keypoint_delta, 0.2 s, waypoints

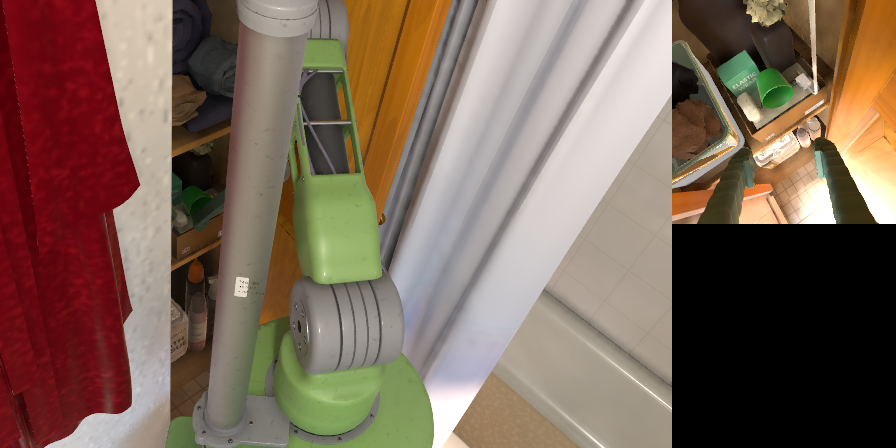R -67 1141 1094, -26 88 39, 93 13 33, 79. Camera 1930, 13 70 70, 98 -18 0

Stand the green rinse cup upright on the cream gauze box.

R491503542486484508481490518
